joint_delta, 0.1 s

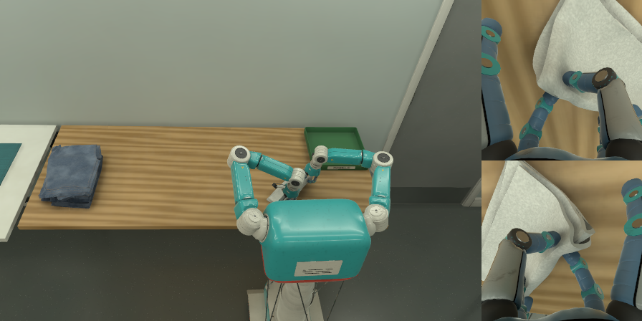R joints 92 45 -78 103 -89 75 42, 467 -82 66, 11 15 -98, -81 -56 -17, 7, tips 0 -11 121, 75 0 122, 0 9 120, -76 0 122. L joints 105 33 -84 123 -92 82 146, 337 46 68, 20 6 -98, 80 57 19, 7, tips 0 11 120, 75 0 122, 0 -10 120, -76 0 121. Torso joints 353. Base. Camera -932 441 1643, 70 -8 -71, -7 -100 4

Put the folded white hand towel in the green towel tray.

R515492510484510509506493t500508496i500500500m500487493r500500500 L507530514506521507471493t500492495i500500500m500512493r501500500 B500500500
